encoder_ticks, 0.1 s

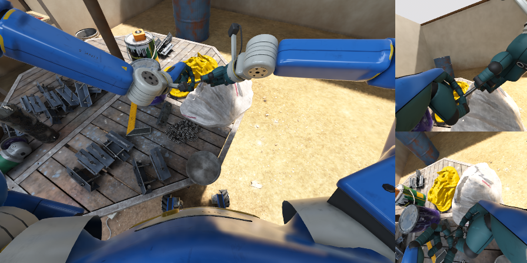R joints 75 71 -72 126 66 -51 160, 544 -52 295, 22 87 -44, 53 -48 -69, 2, tips 17 34 106, 18 58 108, 7 44 66. L joints 110 53 -119 125 3 -44 158, 555 -21 278, 23 -58 -78, -95 5 -32, 0, tips 18 -37 106, 19 -53 109, 7 -45 62. Torso joints 420. Camera 122 -5 636, 53 -4 -85, -7 -100 0
2902,2850,1227,3483,2793,1466,3865,2,17,34,106,18,58,108,7,44,66,3305,2651,693,3472,2084,1550,3849,0,18,-37,106,19,-53,109,7,-45,62,420

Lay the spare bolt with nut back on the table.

2902,2850,1227,3483,2793,1466,3865,3,17,32,106,18,58,108,7,43,67,3304,2651,693,3472,2083,1550,3849,0,19,-46,102,20,-44,103,7,-45,62,420
